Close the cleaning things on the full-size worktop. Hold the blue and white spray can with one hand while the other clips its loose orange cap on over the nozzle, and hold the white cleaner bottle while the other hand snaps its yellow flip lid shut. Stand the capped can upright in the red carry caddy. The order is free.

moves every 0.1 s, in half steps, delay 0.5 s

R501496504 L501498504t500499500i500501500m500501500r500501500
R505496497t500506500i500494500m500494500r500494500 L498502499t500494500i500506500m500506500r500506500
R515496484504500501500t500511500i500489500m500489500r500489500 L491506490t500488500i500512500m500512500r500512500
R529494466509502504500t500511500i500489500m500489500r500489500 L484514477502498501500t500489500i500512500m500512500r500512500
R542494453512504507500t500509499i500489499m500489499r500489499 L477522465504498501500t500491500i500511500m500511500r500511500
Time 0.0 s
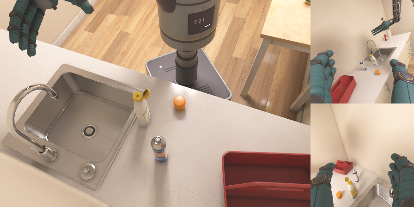C559 R405620399541507409410518461202t500381732i537616735m500616735r463616735e422518495 L590620419409507458465543583202t500620732i537383734m500383734r463383734e643528523

R561492448516504508500t500507499i500489499m500489499r500489499 L470530454506496501500t500493500i500511500m500511500r500511500
R578492448521504509500t500506500i500489500m500489500r500489500 L461536444508496500500t500494500i500511500m500511500r500511500
R592490457523506509500t500506500i500488500m500488500r500488500 L456542437508494500500t500494500i500511500m500511500r500511500
R604492472523506511500t500507500i500487500m500487500r500487500 L455544433508494500500t500493500i500511500m500511500r500511500
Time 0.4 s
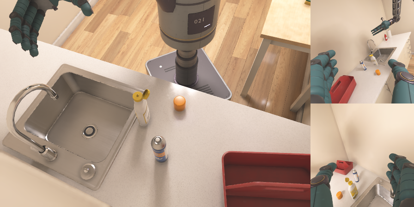C559 R406620397541509409410518461190t500389733i537607735m500607735r463607735e423517495 L589621417409508458465543583189t500611732i537393735m500393735r463393735e643529522

R614492484523506511500t500508500i500488500m500488500r500488500 L452546431508494500500t500492500i500511500m500511500r500511500
R618490494523506511500t500509499i500488500m500488500r500488500e630468559 L452546431508492500500t500491499i500511500m500511500r500511500
R621490497523506511500t500510499i500487500m500487500r500487500e631476563 L452546430508492500500t500491499i500511500m500511500r500511500
R619492497523504511500t500510499i500488500m500488500r500488500e623486564 L452546430510492500500t500490499i500512500m500512500r500512500
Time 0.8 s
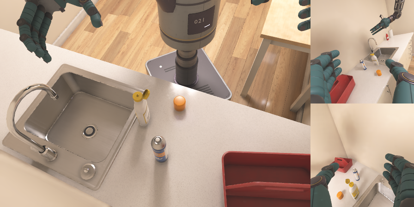C559 R421620384538523410408518466165t500399732i537592735m500592735r463592735e441509500 L581630405410509457463537585164t500601733i537408735m500408735r463408735e645535511

R620492495523502509500t500511500i500488500m500488500r500488500e609496566 L452546430510492500500t500490500i500512500m500512500r500512500
R618494496523502509500t500511500i500488500m500488500r500488500e598502564 L448546432510490498500t500489500i500512500m500512500r500512500
R616492494521502509500t500512500i500488500m500488500r500488500e587506559 L447548437508490498500t500489500i500512500m500512500r500512500
R614494496521502509500t500512500i500490500m500490500r500490500e576508551 L444550442508492498500t500489500i500511500m500511500r500511500
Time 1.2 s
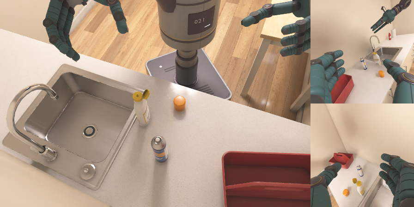C559 R444620381531539414405517473139t500409732i537576734m500576734r463576734e466502511 L571640390411510456461532586141t500591732i537422735m500422735r463422735e646543497

R609502498521502509500t500512500i500495500m500495500r500495500e562510534 L444556448510492500500t500489500i500505500m500505500r500505500
R597516499521502509500t500512500i500497500m500497500r500497500e539506517 L439558453510492500500t500490500i500504500m500504500r500504500
R577538504521502509500t500512500e503500495 L437562460510492500500t500488500
R560558510522502507500t500501500r500499500e481494474 L432562465508492498500t500488500
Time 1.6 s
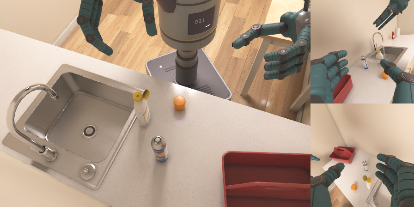C559 R468620380525554420403514479112t500421732i537561734m500561734r463561734e487502525 L561650375412512454458526587114t500579732i537437735m500437735r463437735e644552484

R543576514522502505500t500506500i500495500m500495500r500495500e482492451 L432564467508492498500t500494499i500504499m500504499r500504499
R529592518520502505500t500503500i500499500m500499500r500499500e491494430 L431566470508492498500t500499500i500501500m500501500r500501500
R522602521520500507500t500505500e498496416 L435566469510492500500t500498500i500501500m500501500r500501500
R520604522522502507500t500502500i500501500m500501500r500501500 L437564468510492500500i500499500m500499500r500499500
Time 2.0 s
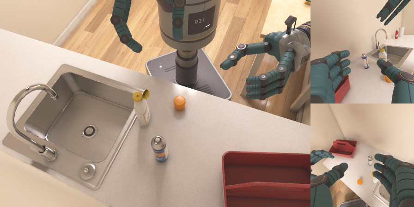C559 R488624379518568429402510485092t500435732i537556734m500556734r463556734e498504531 L549663365413514453456519588096t500567732i537443735m500443735r463443735e641561472

R518598522522502505500t500508499i500496499m500496499r500496499 L438560472508494500500t500497500
R518596522522502505500t500501500i500501500m500501500r500501500 L442560473508494498500
R516592523520502505500t500501500e547518406 L444558473508494498500
R515592521520504507500e567526405 L442556473508494500500
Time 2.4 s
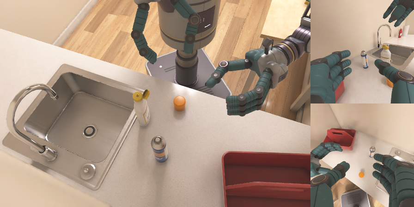C559 R495643382511578439401506489086t500439732i537554734m500554734r463554734e498503520 L536677358415517451452514587088t500561732i537445734m500445734r463445734e637572461

R517592520520504505500e575534405 L444556475508494500500
R519598520522502505500e581544402 L442560473508494500500
R517602518520502505500e584554397 L437562470508494500500
R514606515518502506500e588566396 L439568470
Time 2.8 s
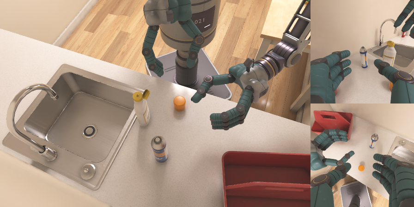C559 R499664386506587450400502492083t500443731i537554734m500554734r463554734e504505503 L523690352416519449450509586086t500559732i537445734m500445734r463445734e631583452

R511606510515502502500e573570395 L443566471504496499500
R507596504511500501500e565572406 L455560476504496499500
R502580500e566572424 L464550480504496499500
R501556498501500498500e574570449 L474534486
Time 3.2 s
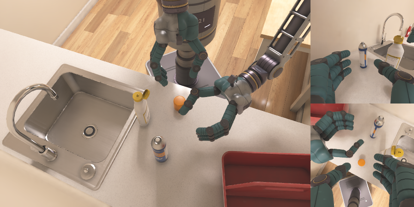C559 R502682389500592461400498495084t500443732i537555734m500555734r463555734e515510489 L513701346417521449448504585086t500559732i537445734m500445734r463445734e625591446

R499538496500500498500e577568469 L484524492
R500518498e552546485 L493512498
R498504500e525524492
hold
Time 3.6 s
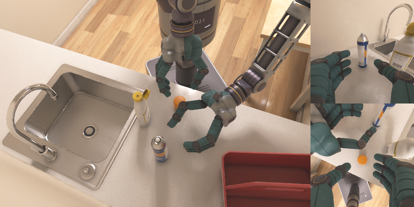C559 R504706390496595470400494496084t500443732i537555734m500555734r463555734e535527467 L501716340417522448447500585086t500559732i537445734m500445734r463445734e615607438

hold
L500496502
hold
hold
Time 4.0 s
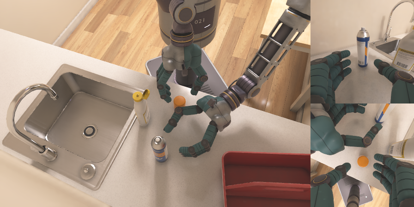C559 R504712390496595470400495497084t500443732i537555734m500555734r463555734e546536464 L499720338418522448446500584086t500559732i537445734m500445734r463445734e613611437

R501496504 L501494504
R501494506 L501492504
hold
hold
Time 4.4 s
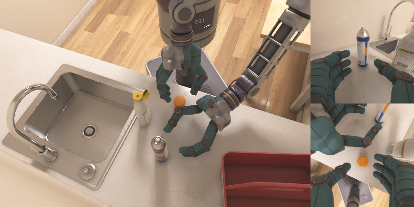C559 R504712390497595470400495496084t500443732i537555734m500555734r463555734e546536464 L499720338418523447446501584086t500559732i537445734m500445734r463445734e613611437

hold
R498510499e523528486 L487498497
R497524497e553556483 L475502492
R494538493e584590483 L461504485
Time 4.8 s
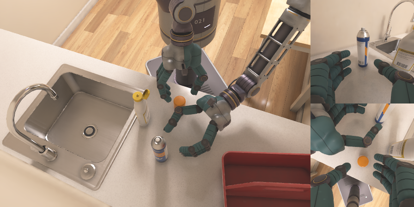C559 R504711390496595470400495496084t500443732i537555734m500555734r463555734e546535464 L499719338418523447446501584086t500559732i537445734m500445734r463445734e613610437

R496542493500500500500e598612488 L458506479
R499546494e601628492 L453504477
R499546494e596636497 L453506477
R499546496e585636502 L455506476
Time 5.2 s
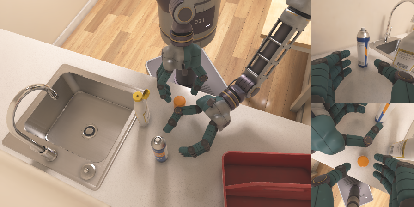C559 R504714390497595470400495496084t500443732i537555734m500555734r463555734e550540463 L497720337418523448446500584086t500559732i537445734m500445734r463445734e611611436

R499534496e561608504 L467506481
R500520500e536572504 L481502488
R500506502e517536502 L493498498
Re506516499
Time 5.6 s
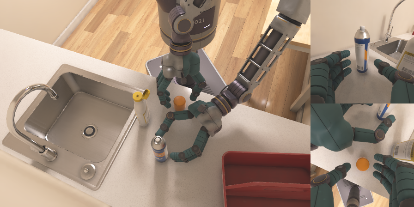C559 R503723388497596471400496496084t500443732i537555734m500555734r463555734e569563462 L488722332418522448447500585086t500559732i537445734m500445734r463445734e604616434

L500494502500498500500
R500496502500500500500 L500496502
hold
hold
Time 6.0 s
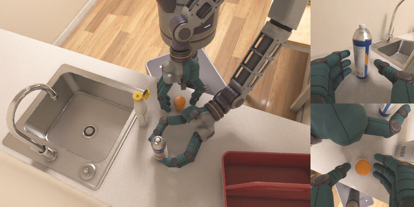C559 R503729387497596471400495496084t500443732i537555734m500555734r463555734e578578463 L482723329418523448447500584086t500559732i537445734m500445734r463445734e599619432

Rt500506500i500494500m500494500r500494500 Lt500494500i500506500m500506500r500506500
Rt500511500i500488500m500488500r500488500 Lt500488500i500512500m500512500r500512500
Rt500512500i500488500m500488500r500488500 Lt500488500i500512500m500512500r500512500
Rt500512500i500488500m500488500r500488500 Lt500488500i500512500m500512500r500512500
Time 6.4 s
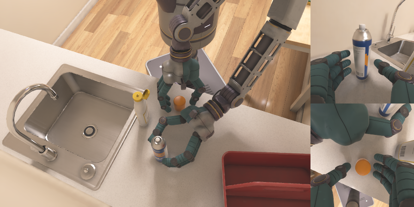C559 R503729387497596471400495496084t500443732i537555734m500555734r463555734e578578463 L483723329418523447446500584086t500559732i537445734m500445734r463445734e599619432

Rt500501500i500499500m500499500r500499500 Lt500499500i500501500m500501500r500501500
Rt500507498i500496499m500496499r500496499 Lt500493498i500503499m500503499r500503499
Rt500502500i500497500m500497500r500497500 Lt500484496i500508498m500508498r500508498
Rt500504500i500496500m500496500r500496500 Lt500475493i500514497m500514497r500514497
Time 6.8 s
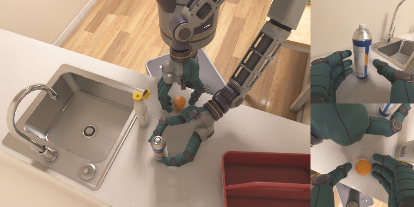C559 R503729387497596471400495496070t500449732i537547735m500547735r463547735e578578463 L483723329418523447446500584071t500552732i537452734m500452734r463452734e599619432

Rt500499501i500501501m500500501r500501501 Lt500478493m500513497
Rt500509498i500497499m500496499r500497499 Lt500478493i500512497m500513497r500513497
R499498502t500518495i500492498m500491498r500492498
Rt500522493i500489497m500488497r500489497 Li500511498
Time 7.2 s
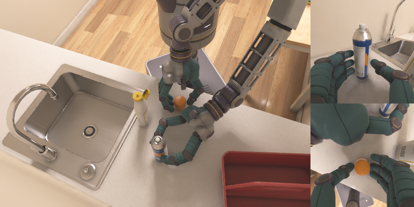C559 R503729387497596471400495496054t500457731i537539734m500540734r463540734e578578463 L483723329418523447446500584053t500541731i537460734m500460734r463460734e599619432

R500488502t500517494i500493498m500487496r500493498e490486494 Lt500479494
R500476502t500514496i500494499m500482496r500494499e473454492
R500456502t500509498i500498500m500484497r500498500e465432500
R499438502t500506500i500500501m500485497r500500501
R500418502t500503500i500503501m500487497r500503501 Lt500480494i500510498m500512498r500511498
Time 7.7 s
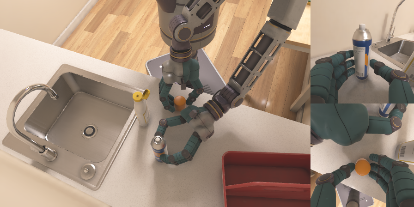C559 R503729387497596471400495496050t500463730i537534733m500541735r463534733e578578463 L483723329418523447446500584051t500540730i537462733m500461734r463461734e599619432

R502402501t500501500i500504501m500489498r500504501
R500392502t500501500i500505501m500491498r500505501
R498388500t500499500m500492498e477432559 Lt500481494m500511497
R497390497498500500500i500503501m500493499r500503501e484448560 Lt500481495i500509498
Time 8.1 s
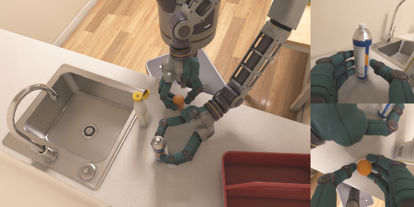C559 R503724387497595470400496496048t500466730i537527732m500543735r463527732e573567464 L483723329418523447446500584051t500540731i537462734m500461734r463462734e599619433

R496390493496500501500t500501500i500502501r500502501e490458558 Lt500482495r500510497
R492392485492500500500t500504499i500501500m500492498r500501500e491464554
R489396480490500500500t500506499i500499500r500499500 Lm500510498r500510498
R488408478488502501500 Lt500483495i500508498r500509498
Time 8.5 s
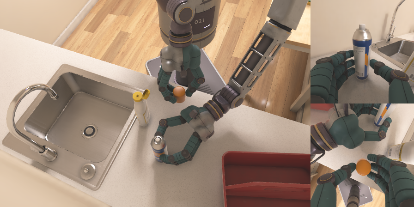C559 R503704387497595470400496496050t500462731i537532733m500541735r463532733e567550476 L482723329418523447446500584051t500540731i537462734m500461734r463461734e599619432

R488420476488502501500
R491436480490500500500e495490522
R492452485492500500500t500505499m500493499e499496513
R496470493t500504499i500501500r500501500
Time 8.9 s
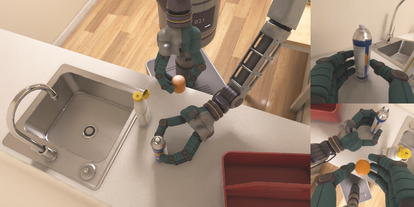C559 R502682384498594466400496496051t500460732i537534734m500539735r463534734e564540488 L482723329418523447446500584051t500540731i537462734m500461734r463462734e599619432

R499484496496500501500t500503499m500494499
R500494500
hold
Rm500493498
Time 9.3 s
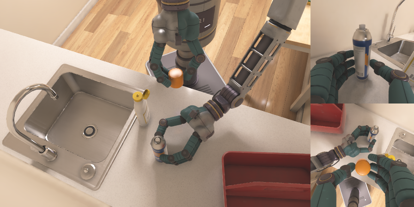C559 R499667380498591460400496497050t500461732i537533734m500539735r463533734e561537494 L483723329418523447446500584051t500540731i537462734m500461734r463461734e599619432

Rt500504499
Re481482497
Rt500505499e458462498
Re444452499
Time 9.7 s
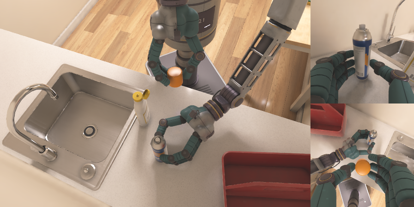C559 R499665379498591458400496497051t500460732i537533734m500540735r463533734e561536495 L483723329418523447446500584051t500540731i537462734m500461734r463461734e599619432

Re444456499
Rm500493498e446458497
Re447462494
Re447464494
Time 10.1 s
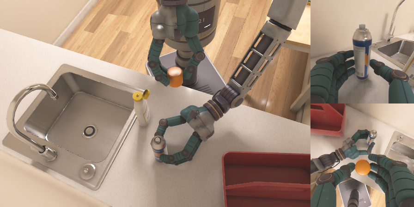C559 R499665379497591458400496497051t500460732i537533734m500539735r463533734e557533495 L483723329418523447446500584051t500540731i537462734m500461734r463461734e599619432

Re449470494
Re449472492
Re452474491
Re454478491
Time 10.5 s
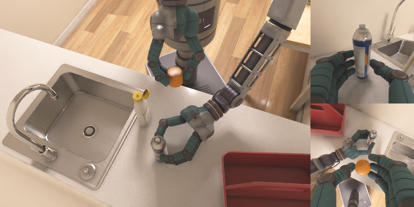C559 R499665379498591458400496497051t500460732i537533734m500539735r463533734e546523496 L482723329418523447446500584051t500540731i537462734m500461734r463461734e599619432

Re456480490
Re458482490
Re460484489
Re464486488
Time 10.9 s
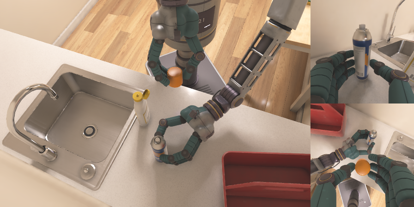C559 R499665379497591458400496497051t500460732i537533734m500539735r463533734e535517496 L483723329418523447446501584051t500540731i537462734m500461734r463461734e599619432

Re466488488
Re469490489
Re469492489
Re470492489
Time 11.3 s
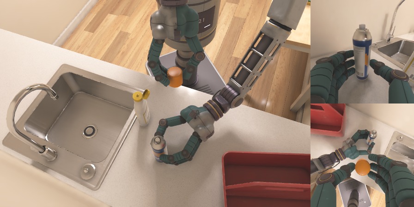C559 R499665379497591458400496497051t500460732i537533734m500539735r463533734e528513496 L482723329418523447446501584051t500540731i537462734m500461734r463461734e599619432

Re474494488
Re474494488
Re476496487
Re477496489
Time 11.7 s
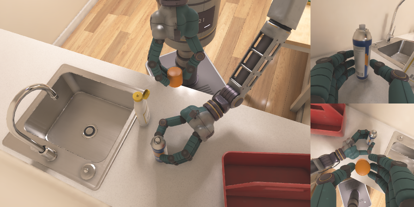C559 R499665379497591458400496497051t500460732i537533734m500539735r463533734e520510495 L482723329418523447446501584051t500540731i537462734m500461734r463461734e599619432

Re479496489
Re479496489 Lt500484496m500510497
Re481496488
Re481498488
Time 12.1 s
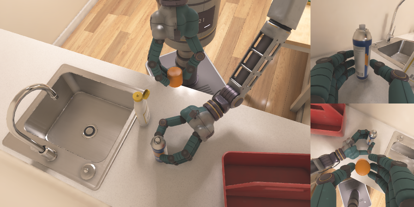C559 R499665379497591458400496497051t500460732i537533734m500539735r463533734e513508495 L482723329418523447446501584051t500540731i537462734m500461734r463461734e599619432

Re483498488
Re483498488
Re483498488
Re483500490
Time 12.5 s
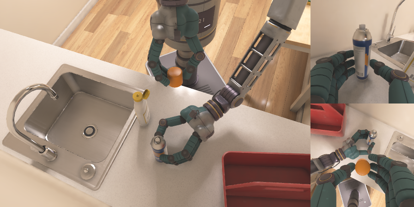C559 R499665379498591458400496497051t500460732i537533734m500539735r463533734e508507494 L482723329418523447446501584051t500540731i537462734m500461734r463462734e599619432

Re483500490
Re485500489
Re485498487
Re485500487
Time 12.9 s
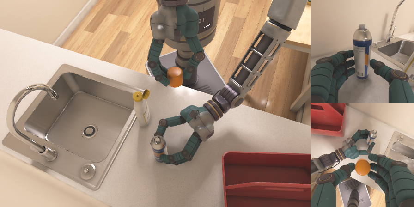C559 R499665379498591458400496497051t500460732i537533734m500539735r463533734e505506494 L482723329418523447446500584051t500541731i537463734m500461734r463462734e599619432

Re485500487
Re485500489
Re485500487
Re485500487
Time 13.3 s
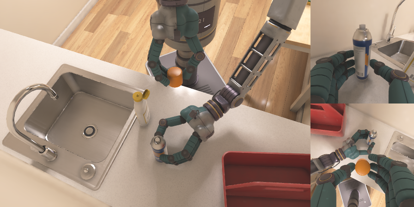C559 R499665379498591458400496497051t500460732i537533734m500539735r463533734e500505493 L482723329418523447446500584051t500541731i537463734m500461734r463462734e599619432

Re485500487
Re485502489
Re485502489
Re483502488
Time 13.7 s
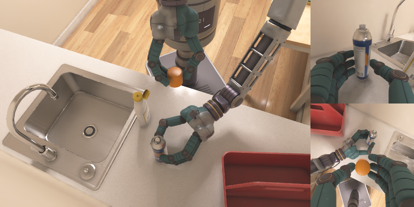C559 R499665379498591458400496497051t500460732i537533734m500539735r463533734e496505492 L482723329418523447446500584051t500541731i537463734m500461734r463462734e599619432

Re483500488
R497488503
R486478503
R476460502501500498500e446494513
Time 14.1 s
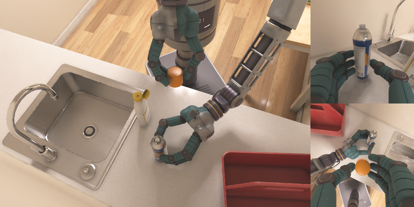C559 R499665379498591458400496497051t500460732i537533734m500539735r463533734e494504492 L482723329418523447446500584051t500541731i537463734m500461734r463462734e599619432

R464444503501498496500e421492524
R457440502e414494525
R462446503501498498500e425498523
R467452502e447502519
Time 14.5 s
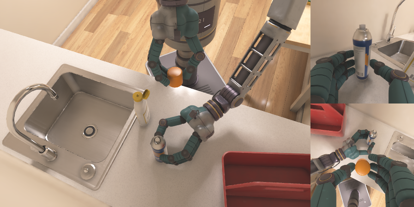C559 R498664378498591458400496497051t500460732i537533734m500539735r463533734e489504492 L482723329418523447446500584051t500541731i537463734m500461734r463462734e599619432

R470452503502500500500
R466448502502500500500
R456442496504500499500
R453452487
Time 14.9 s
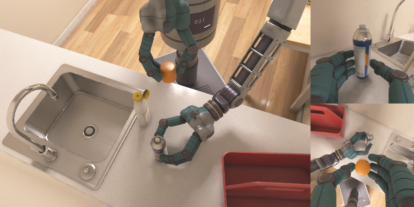C559 R492656378501591458400499496051t500460732i537533734m500539735r463533734e475503497 L482723329418523447446500584051t500541731i537463734m500461734r463462734e599619432

R463478474504500501500
R480506468504502501500
R494522468505502503500e419526431
R502526473i500499500m500493499r500499500e392538430
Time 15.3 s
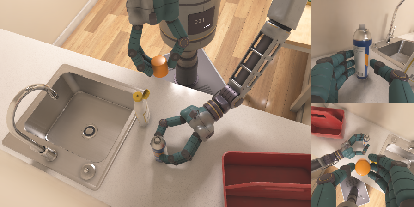C559 R484645378503591460400501495051t500460732i537533734m500539735r463533734e464503505 L482723329418523447446500584051t500541731i537463734m500461734r463462734e599619432

R506526474500502502500e379550429
R506530474e384560422
R506538468500502502500m500493499
R512544464500500502500t500504499i500501500m500494499r500501500
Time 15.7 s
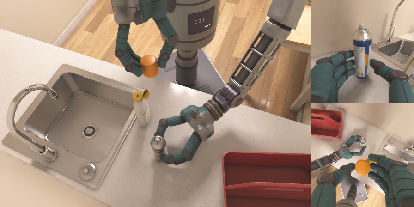C559 R478643372503593463400502495051t500460732i537533734m500539735r463534734e454505497 L482723329418523447446500584051t500541731i537463734m500461734r463462734e599619433

R515550461501500504500
R517560453501502504500t500503499
R519572444503502503500e460590378
R517576442503502503500m500493498e471590383
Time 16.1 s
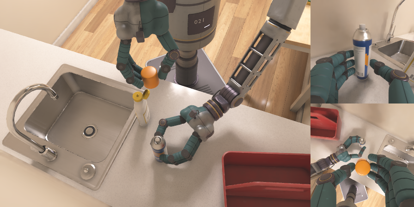C559 R478650366501594465400500496051t500461732i537533734m500539735r463533734e432516482 L482723329418523447446500584051t500541731i537463734m500461734r463462734e599618433

R514566449503502503500t500504499e486578402
R514548464t500505499i500499500r500499500e499556430
R511530477499500502500t500506499e503538452
R506514492e502522473
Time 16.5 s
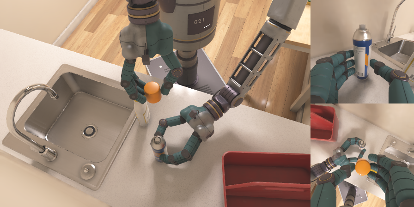C559 R480662356499595468400498498051t500460732i537534734m500540735r463534734e421531461 L483723329418523447445501584051t500541731i537463734m500461734r463462734e600618433

Rt500505499
R501496504t500504499
Rt500503499i500501500m500494499r500501500
hold
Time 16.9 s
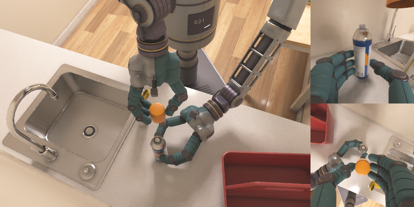C559 R483675346496596471400496499051t500460732i537533734m500539735r463533734e419544446 L482723329418523447446500584051t500541731i537463734m500461734r463462734e600618433

hold
hold
Rt500504499m500493498
R501494504
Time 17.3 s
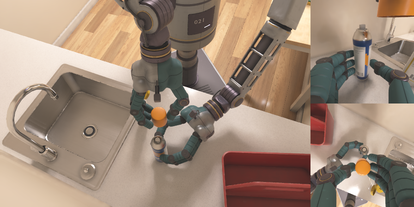C559 R483676345496595470400495498051t500461732i537533734m500540735r463533734e419544445 L483723329418523447446500584051t500541731i537463734m500461734r463462734e600619433

hold
Rt500505499
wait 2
R500496492
R499496478
R494494460
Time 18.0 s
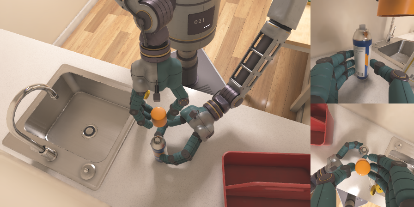C559 R483676345496595470400495499051t500460732i537534734m500539735r463534734e419544446 L482723329418523447446500584051t500541731i537463734m500461734r463462734e599619433

R491496447
R492498442500502498500
R493506446e498546459
R495516462e495544464
R499526478
R500530492
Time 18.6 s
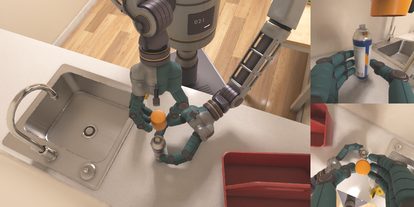C559 R483676340496595470400495498051t500460732i537534734m500539735r463534734e419546443 L482723329418523447446500584051t500541731i537463734m500461734r463462734e599619433

R502530500
R501526504
R501520504
R501512506
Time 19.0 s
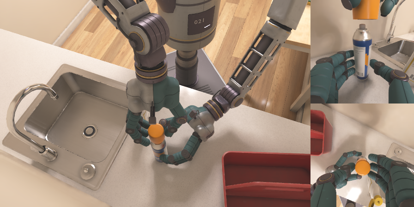C559 R481679329497596472400496499051t500460732i537534734m500539735r463534734e419555435 L482723329418523447446500584051t500541731i537463734m500461734r463462734e600618433

R501506504
hold
hold
Rt500504499m500494499
